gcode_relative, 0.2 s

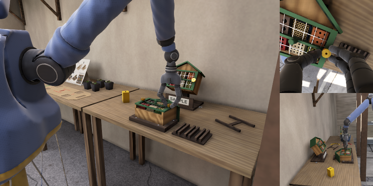R 334 -727 132, 0 0 -100, -26 -96 0, 17, tips 0 -24 176, 15 16 178, -15 16 178. Base. Camera -648 -688 480, 95 12 -28, 13 -99 -1

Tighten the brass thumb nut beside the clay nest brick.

G91 G1 X-1.0 Y-0.3 Z0.1 A0.0 B0.2 C-20.3 S1.2
M100 (thumb) 0.0 3.6 -1.5
M100 (index) 0.0 -3.1 -0.9
M100 (middle) 0.0 -3.3 -0.9
